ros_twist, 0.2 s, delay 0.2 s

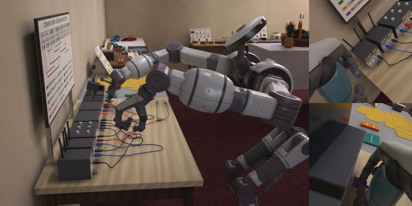R 920 -493 27, 26 -6 -96, -5 -100 5, 5, tips 24 39 133, 27 74 136, 9 56 78. L 784 557 231, 0 0 -100, -93 37 0, 6, tips 24 -39 133, 26 -77 135, 9 -55 92. Base. Camera 793 1691 702, -8 -95 -30, -100 9 0

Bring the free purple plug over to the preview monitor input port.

right_twist: {linear: {x: 0.004, y: 0.005, z: 0.006}, angular: {x: 0.03, y: 0.03, z: -0.04}}
right_gripper: {position: 0.000}
right_thumb: {thumb_x: -0.003, thumb_y: -0.005, thumb_z: 0.004}
right_index: {index_x: -0.002, index_y: 0.004, index_z: -0.001}
right_middle: {middle_x: 0.000, middle_y: 0.000, middle_z: 0.000}
left_twist: {linear: {x: 0.000, y: 0.000, z: 0.000}, angular: {x: 0.00, y: 0.00, z: 0.00}}
left_gripper: {position: 0.006}
left_thumb: {thumb_x: 0.000, thumb_y: 0.000, thumb_z: 0.000}
left_index: {index_x: 0.000, index_y: 0.000, index_z: 0.000}
left_middle: {middle_x: 0.000, middle_y: 0.000, middle_z: 0.000}
cmd_vel: {linear: {x: 0.000, y: 0.000}, angular: {z: 0.00}}
